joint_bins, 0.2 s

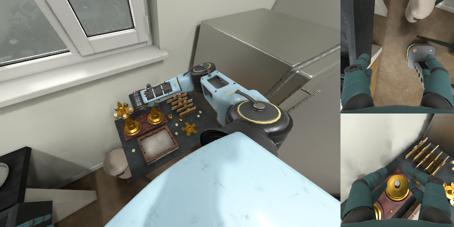R joints 71 41 -99 92 35 -89 -150, 549 -304 206, 36 -57 -74, -84 -55 0, 39, tips 18 -28 131, 19 27 131, -19 29 131, -19 -29 131. L joints -26 65 12 121 62 -89 112, 339 394 210, 0 0 -100, 0 -100 0, 112, tips 19 66 131, 19 -66 131, -19 -66 131, -19 66 131. Torso joints 836. Base. Head -43 55. Camera 107 -48 765, 42 -39 -82, -68 -73 0

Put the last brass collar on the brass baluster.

125 126 127 124 126 131 130 150 128 122 128 128 134 128 128 137 130 128 120 130 128 128 128 128 128 128 128 255 128 128 128 128 128 128 128 128 128 128 128 128 128 128 128 128 128 128
